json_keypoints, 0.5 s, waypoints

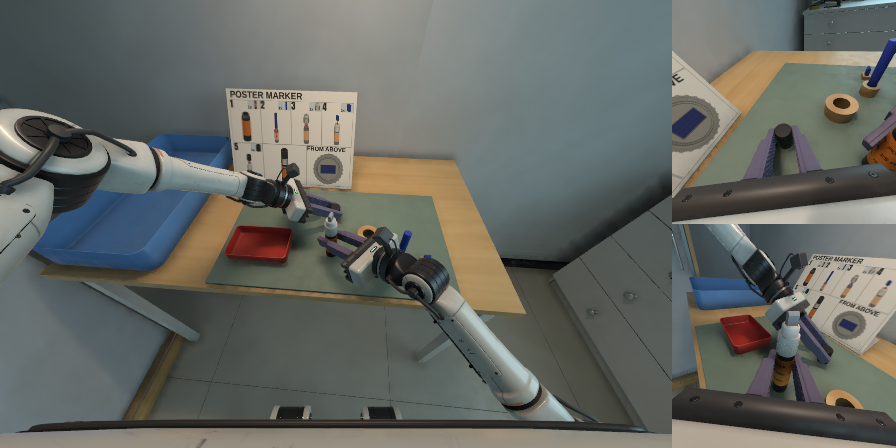R 496 19 830, 65 67 -37, 72 -70 0, 29. L 627 3 793, 29 -75 -59, -93 -36 -1, 29. Base. Head 0 49. Camera 148 0 1277, 66 0 -75, 0 -100 0
{"right": {"points": [418.1, -60.3, 874.3, 478.3, 36.5, 829.7, 513.3, 2.5, 829.8]}, "left": {"points": [592.0, 93.1, 864.3, 604.3, -6.0, 793.2, 650.4, 11.8, 793.5]}, "base": [0.0, 0.0, 0.000], "head": [0.001, 0.851]}

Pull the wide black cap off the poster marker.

{"right": {"points": [418.4, -60.2, 870.9, 488.7, 26.5, 825.8, 503.1, 12.6, 825.8]}, "left": {"points": [592.8, 93.8, 863.2, 594.4, -9.3, 791.9, 661.9, 16.9, 792.4]}}
